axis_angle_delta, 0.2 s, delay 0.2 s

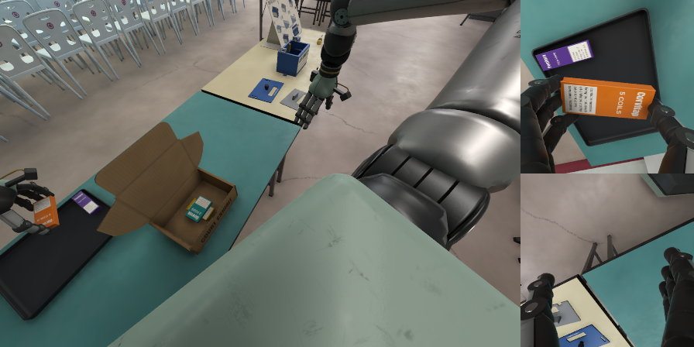R 405 -536 193, 0 0 -100, 0 100 0, 126, tips 0 -75 145, 23 74 147, 0 74 147, -23 74 147. L 611 330 153, 1 0 -100, -100 -2 -1, 99, tips 0 58 145, 23 -58 146, 0 -58 146, -23 -42 147. Base. Head -38 57. Camera 110 -44 615, 42 -33 -84, -62 -79 0

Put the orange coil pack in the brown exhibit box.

right position: 0.0 0.0 0.0; rotation: -0.52 -0.85 0.01 0.1
left position: -8.8 -5.3 7.2; rotation: 0.00 0.04 -1.00 19.0; gripper: 8.4; thumb: 0.0 -1.9 0.1; index: 0.0 1.9 0.1; middle: 0.0 1.8 0.1; ring: 0.0 -0.5 0.0
base: 0.0 0.0 0.0
